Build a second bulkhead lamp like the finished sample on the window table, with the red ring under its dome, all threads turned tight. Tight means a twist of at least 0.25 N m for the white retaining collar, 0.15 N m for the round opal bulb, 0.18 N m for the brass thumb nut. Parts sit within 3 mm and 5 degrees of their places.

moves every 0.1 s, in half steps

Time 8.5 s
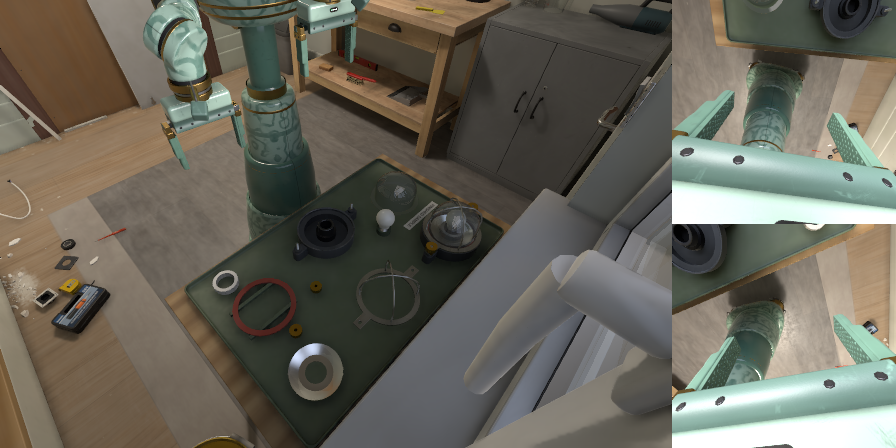C548 R440604389501600500420501440110e416554457 L497580436500600500420500439110e546511488

hold
Re489502496
Re471504489
Re464502488
R498498501 L498498501
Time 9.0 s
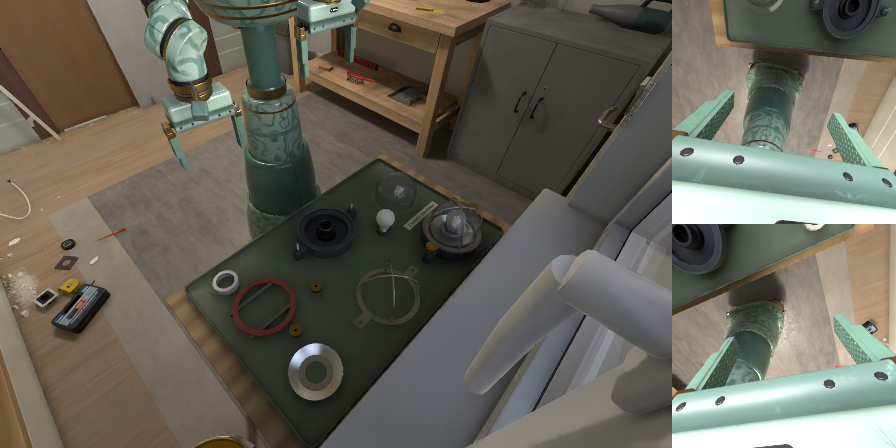C548 R440604389500600500420500440110e411554455 L497580436500600500420500439110e546511488

hold
hold
hold
B502498501
B505492503
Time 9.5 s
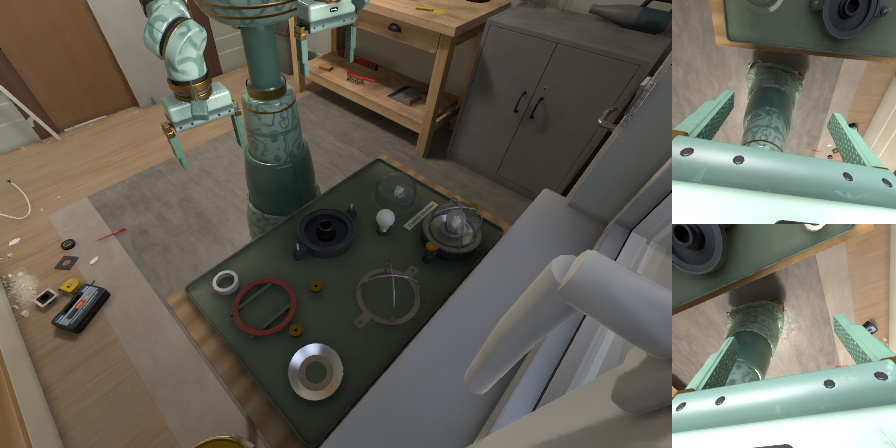C548 R441603389501600500420501440110e410554454 L497579435500600500421500439110e546511487

B510484506
B515477509
B519471511
B522466513
B525463515
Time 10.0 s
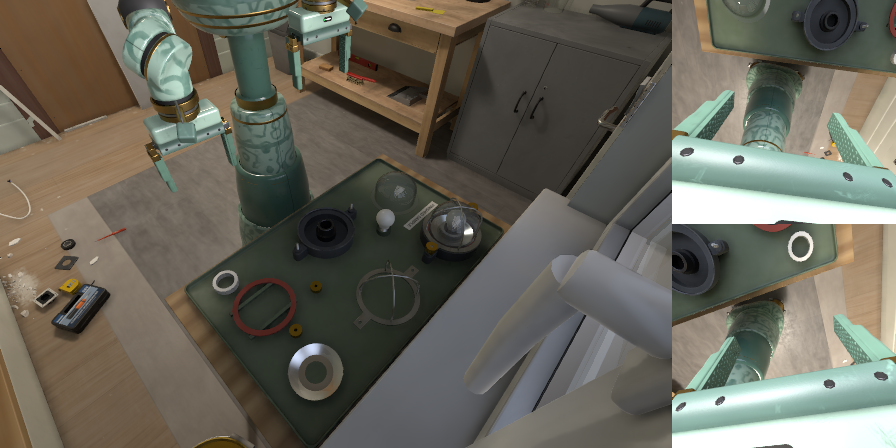C548 R439604371501600500423501437110e407554438 L494580420500600500423500436110e541511476

B527460516
B528458516
B528458516
B528460516
B526462516
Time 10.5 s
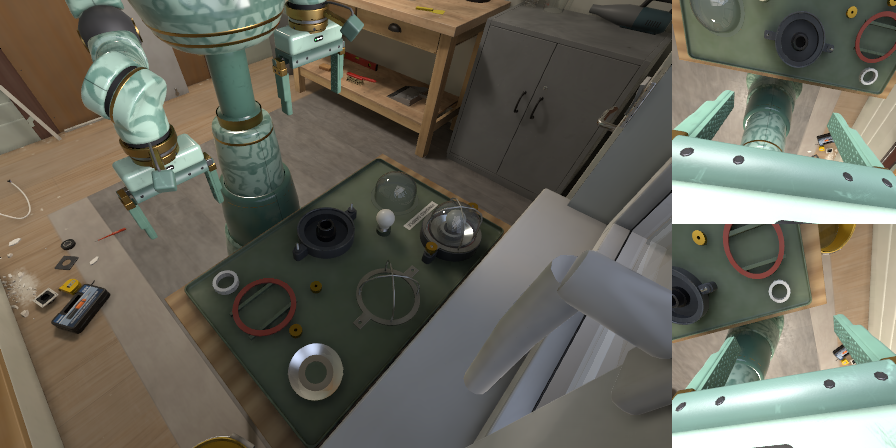C548 R439604344501600501427501432110e403554409 L491580397500600500427500431110e534511456

B523465514
B519470511
B516476509
R500498504 B512483507
B507490504
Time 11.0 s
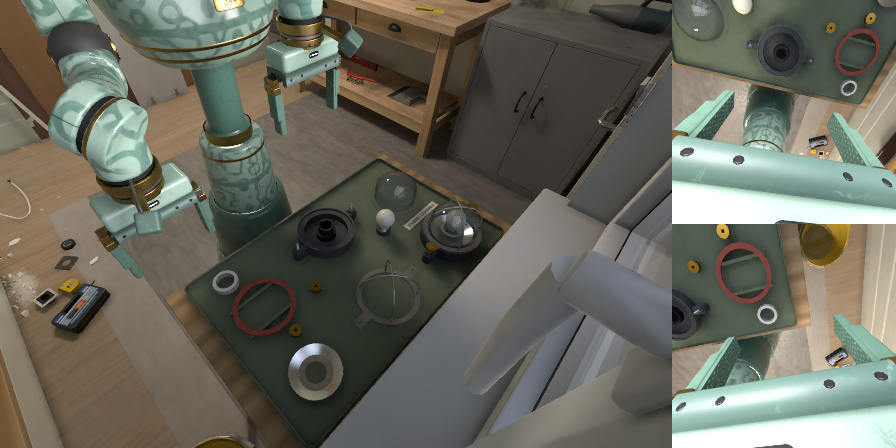C548 R440604328501600501429501429110e401554390 L490580383500600500430500429110e531511442

hold
hold
hold
hold
hold
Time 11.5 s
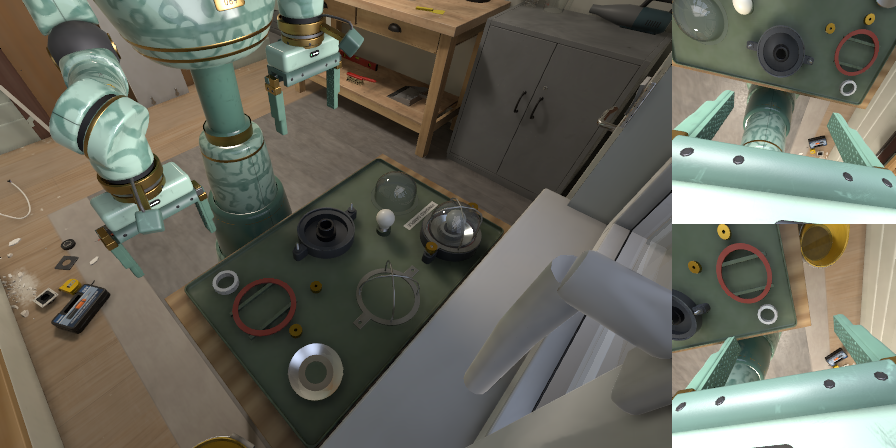C548 R440604329501600500429501429110e401554389 L490579383500600500430500429110e530511441

hold
hold
hold
hold
hold
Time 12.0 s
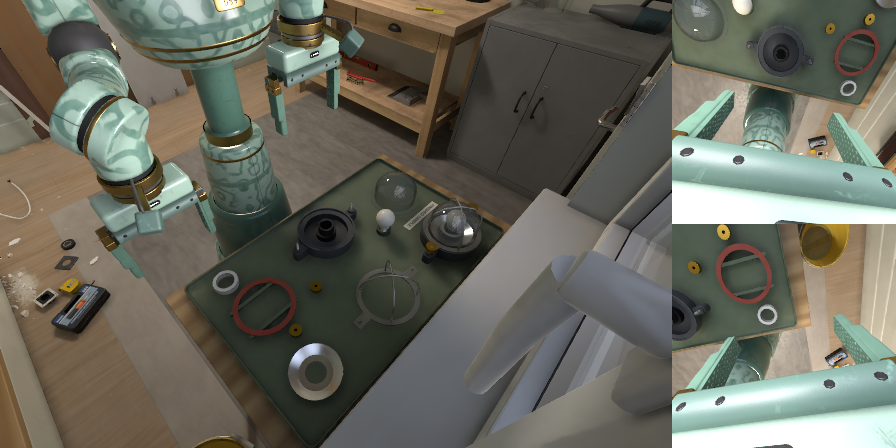C548 R440604329501600500429501429110e401554389 L490580383500600500430500429110e530511441

hold
R497500499500498500500
R493502499499494503500
R488504497497490508500e501500502
R484506494496486511500e503500503
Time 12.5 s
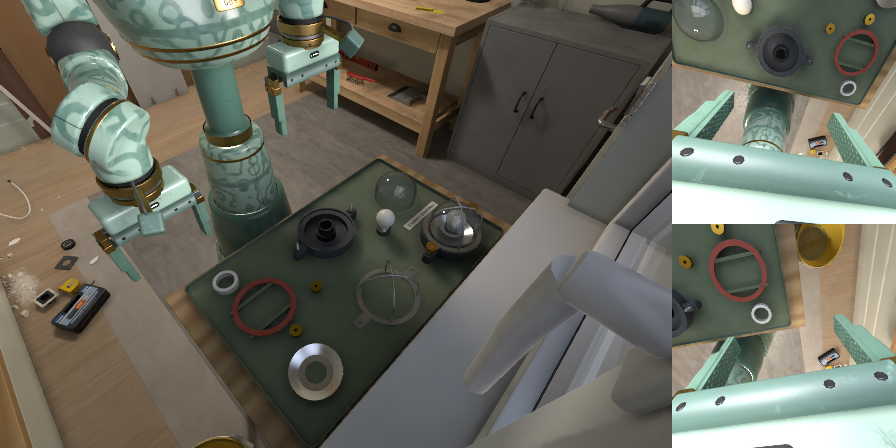C548 R438605328497600499434497425110e401554389 L490580383500600500430500429110e530511441

R481508491495482513500e503500501
R474510490495476518500e500500500
R468510488495470522500e500500500
R463510486494466527500e500500500
R460508483493462529500e501500502
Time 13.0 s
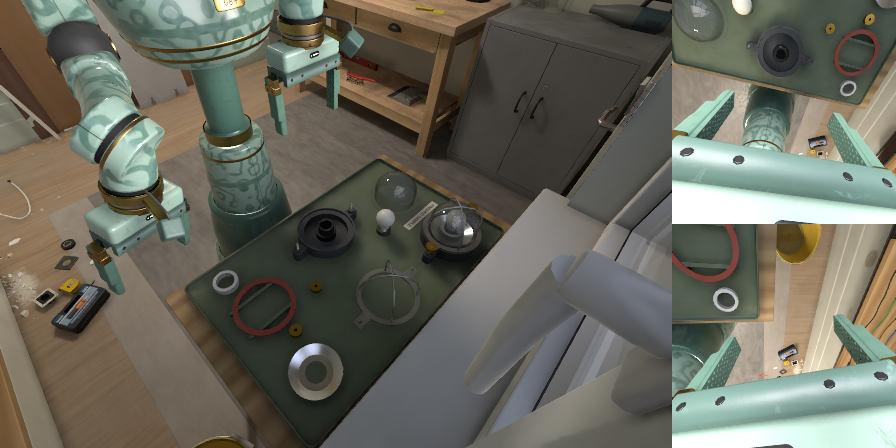C548 R430608324478597490459482411110e401554389 L490580383500600500430500429110e530511441

R456506480496458535500e501500502
R453502479500452539500e500500500
R452498476502448543500e500500500
R451492474504446549500e499500503
R451486474507442554500e501500502
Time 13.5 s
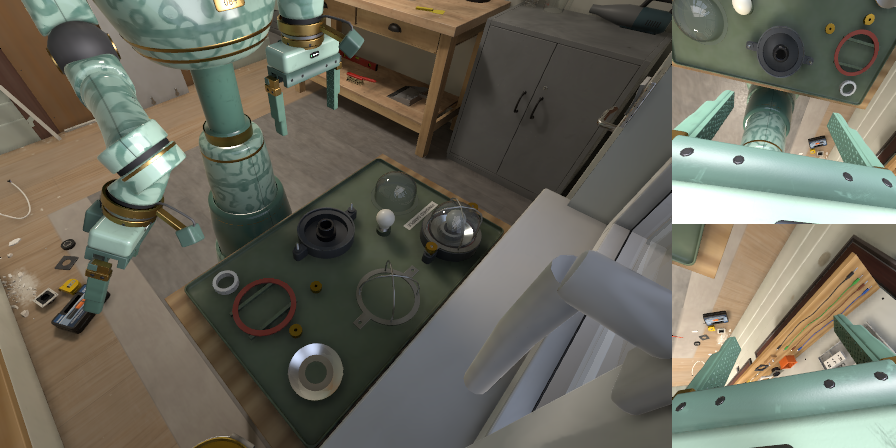C548 R417607317450582473515477404110e401554389 L490580383500600500430500429110e530511441

R454478470512438560500e499500503
R459472468517438567500e501500502
R466464467520438574500e501502502
R476456467523438582500e501500502
R484450465528440588500e501500502
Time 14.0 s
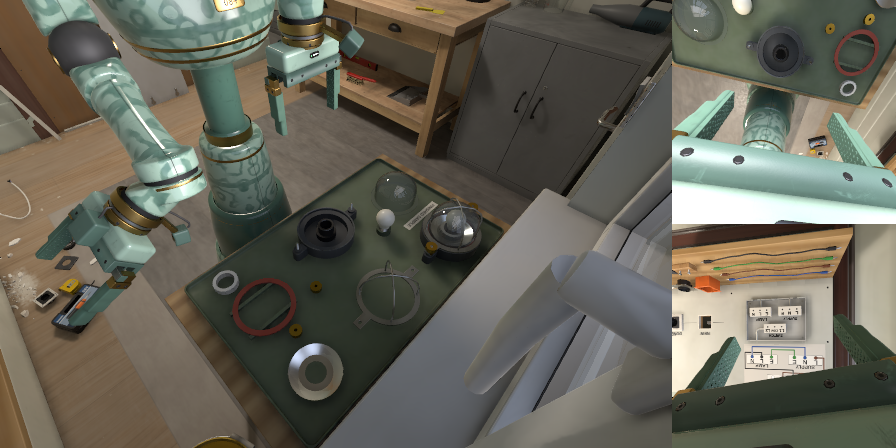C548 R408598308429545446568526432110e401554390 L490579383500600500430500429110e530511441

R498444466532442595500e499500503
R515442469532446602500
R530440474532450611500
R548438476530454620500
R573428476520454633500
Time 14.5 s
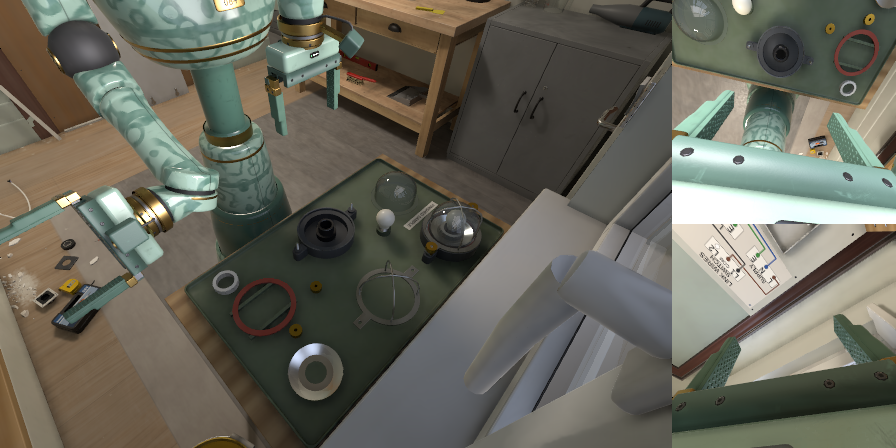C548 R416581300444491417518596477110e400554390 L490580383500600500430500429110e530511441

R607412479497444646500
R650398488471426640500e433502482
R681388502456412607500e422496463
R688390528456406572500e423486440
R675412558464408558500e429478429
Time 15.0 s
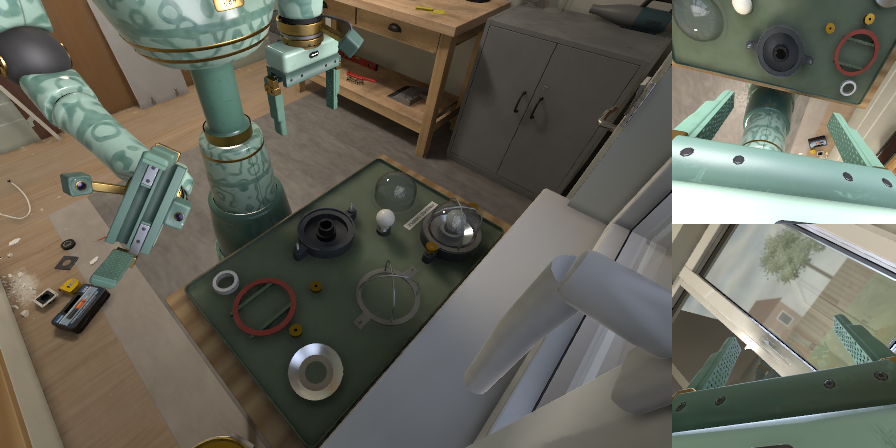C548 R460553302543447427460561432110e385554382 L490580383500600500430500429110e530511441

R640440564488414541500e432470427
R588460535525424513500e446466432
R550466504558438492500e458468440
R533468492573446483500e467468445
R530472500580450482500e471468450
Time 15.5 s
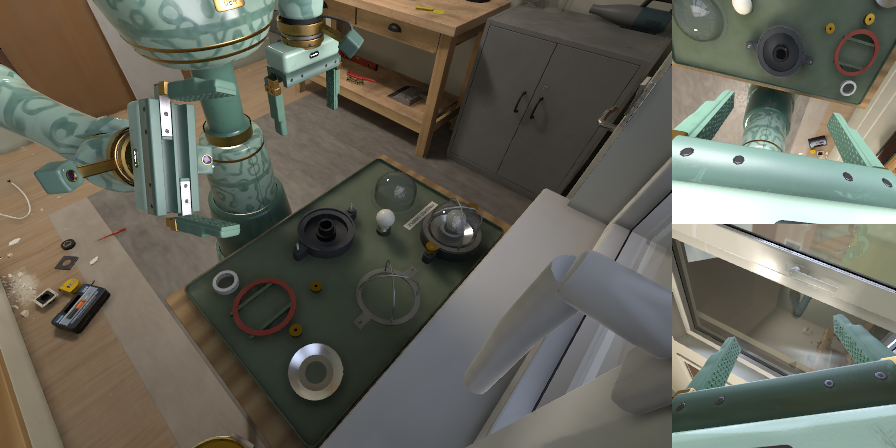C548 R480543307582468453503584446110e372546366 L490580383500600500430500429110e530511441

R541472514583452489500e477464449
R573472540573450502500e501462438
R605470567552448518500e533458426
R611472582533450529500
R596478586520452535500
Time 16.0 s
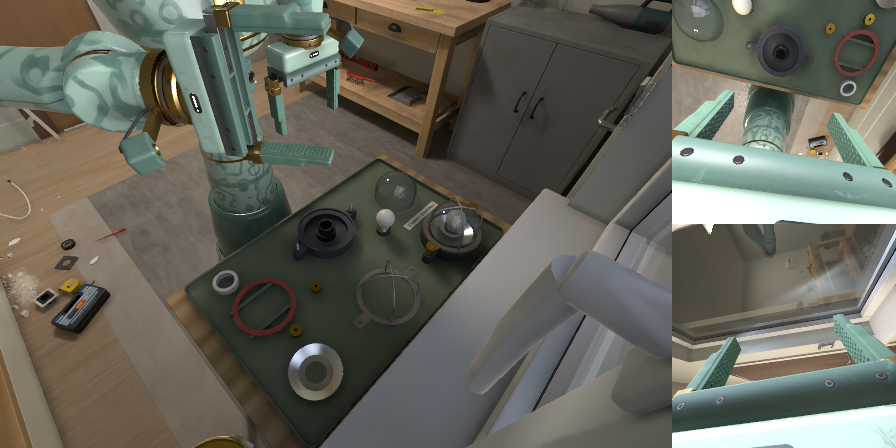C548 R504536323599500486500600499110e377536349 L490580383500600500430500429110e530511441

R570486587513456540500
R543494582509460544500e544434437
R520498574503462547500e538426439
R500504564501466550500e535424445
R483508551499472551500e530426454
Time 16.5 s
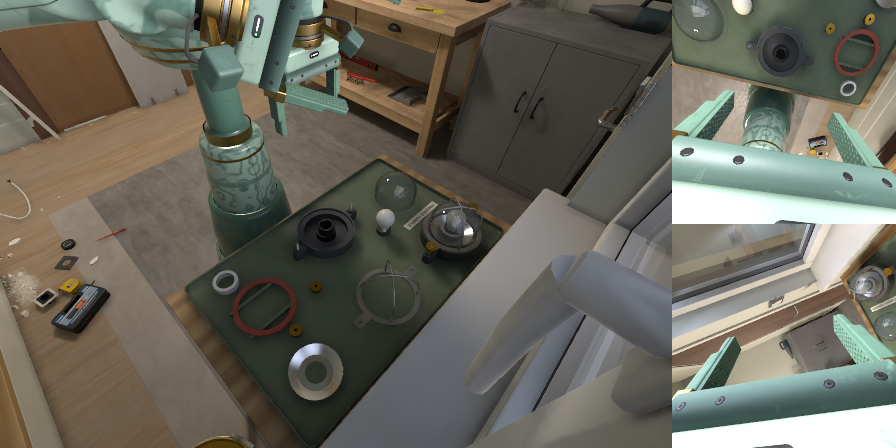C548 R510536343588542520457590497110e388518333 L490580383500600500430500429110e530511441

R469508538496476550500e524426461
R457510526491480548500e520428467
R447508513489484549500e516428471
R440504503488488547500e514430476
R438500493487492545500e507434482
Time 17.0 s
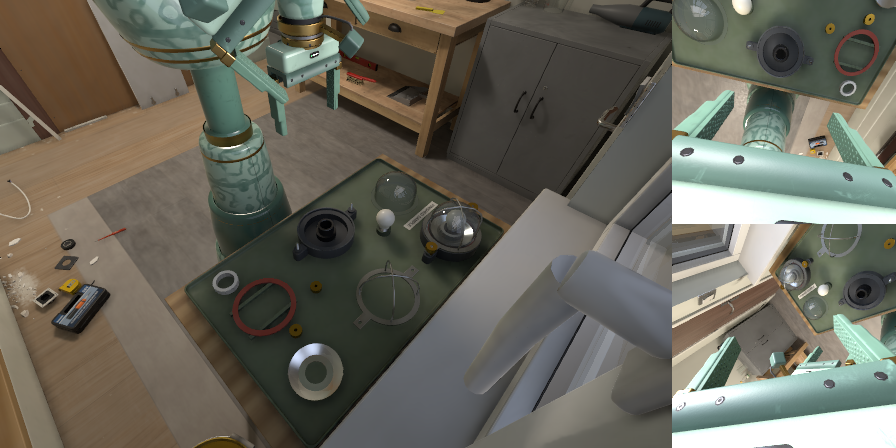C548 R496539347557578525423561481110e393499324 L490580383500600500430500429110e530511441

R434496486486494541500e507438486
R435492481487494539500e501440488
R435490477488496536500e503444492
R437486476487498534500e502450495
R441484476487498530500e498452496
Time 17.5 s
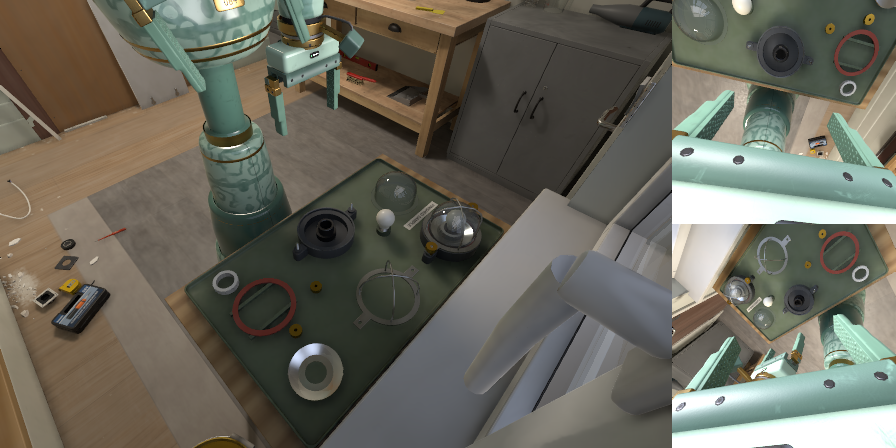C548 R478537341526596514408529473110e392484322 L490580383500600500430500429110e530511441

R446482476488500527500
R451480478488500523500
R456482480489500520500
R461484482490500517500
R469484485491500515500
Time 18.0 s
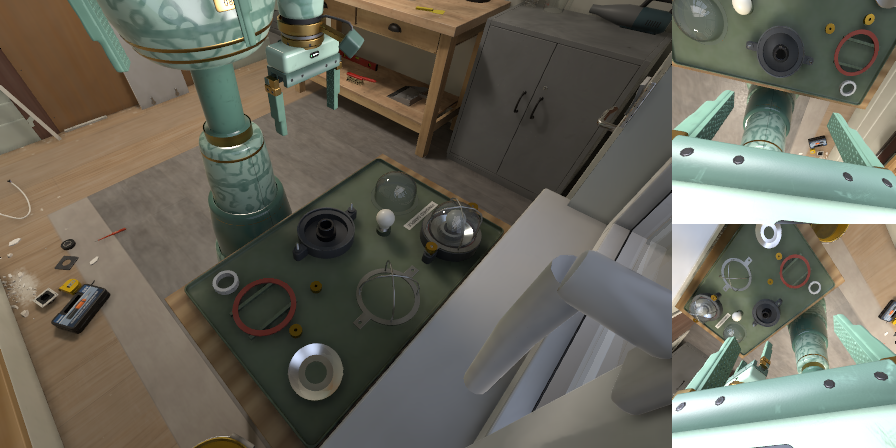C548 R466532334507600503404507472110e390475321 L490580383500600500430500429110e530511441

R475486487495500513500
R481488491496500511500e498478501
R487492495496500506500
R493496499
hold
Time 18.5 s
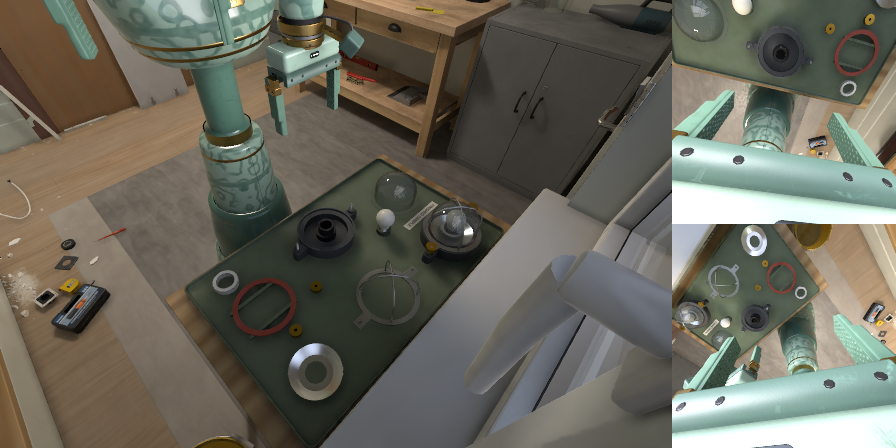C548 R462530332500600500404500472110e389471322 L490580383500600500430500429110e530511441

R500498500
R500498500
hold
R501502502500500500466 L501496502500500500460
R501512502500494500500 L509484509
R506526504500484500500 L520468520
R511546506500472500500 L533442534
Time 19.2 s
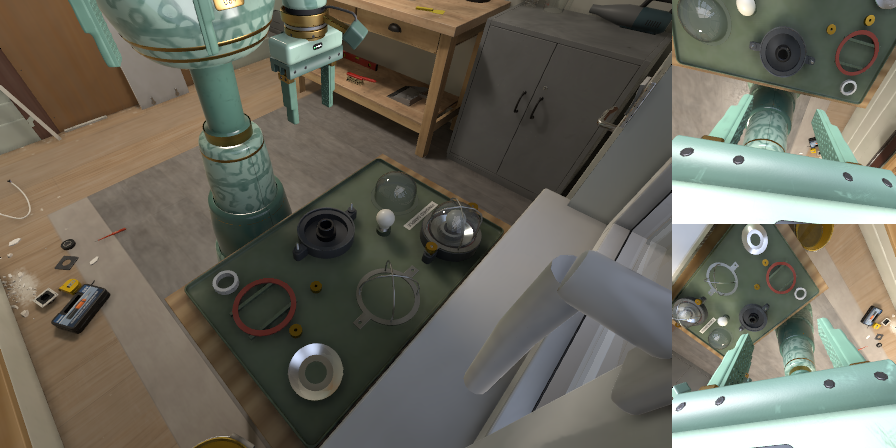C548 R462533332500600500406500466076e390473321 L492576385500600500430500429070e533508443

R515560509501464502500 L547420547
R512552508498468501500 L556408556
R509536505500478500500 L559402559
R502516504500490500500 L557400558
L557400558e541430572
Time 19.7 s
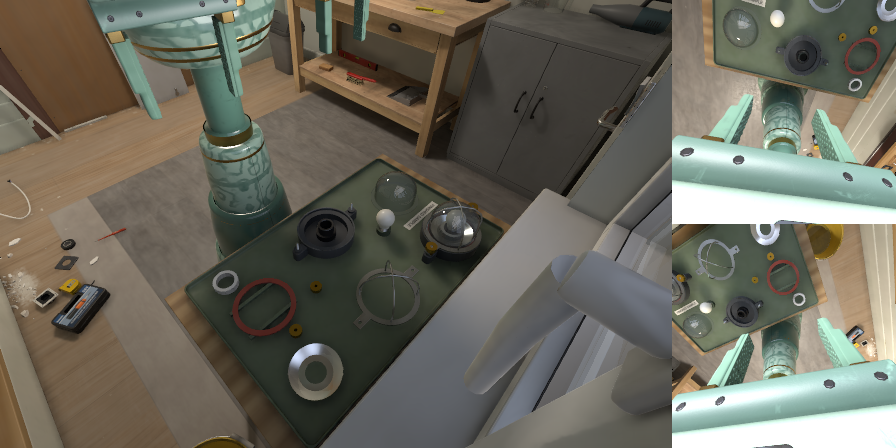C548 R465545334499600501417500445076e394480321 L506551400500600499430499429070e548490459

L556404556e529440570
L552412553
L539432539
L525458526
L511478510
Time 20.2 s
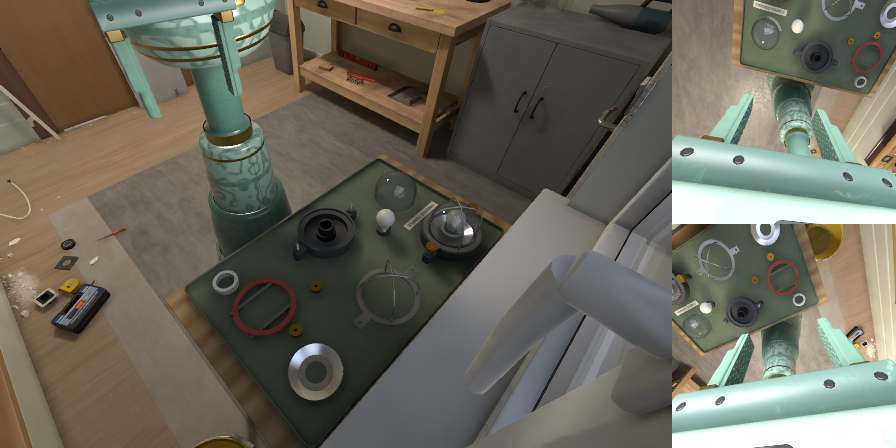C548 R465545334499600500416500445076e394480321 L518531412500600499430499429070e553477475

R499500498
hold
hold
hold
hold
